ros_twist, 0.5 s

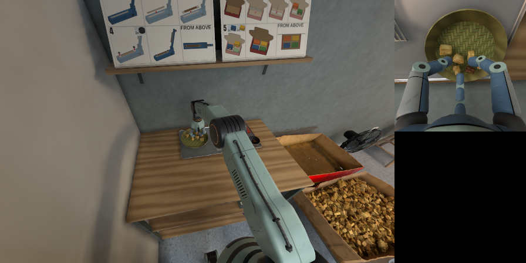R 709 88 78, 13 1 -99, 51 85 8, 35, tips 0 -26 147, 22 13 146, -22 12 146. Base. Camera 50 196 747, 71 -12 -70, -17 -99 0

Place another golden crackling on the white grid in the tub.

twist: {linear: {x: 0.014, y: 0.063, z: -0.050}, angular: {x: -0.01, y: 0.02, z: 0.16}}
gripper: {position: 0.035}
thumb: {thumb_x: 0.000, thumb_y: 0.000, thumb_z: 0.000}
index: {index_x: 0.000, index_y: 0.000, index_z: 0.000}
middle: {middle_x: 0.000, middle_y: 0.000, middle_z: 0.000}
cmd_vel: {linear: {x: 0.000, y: 0.000}, angular: {z: 0.000}}
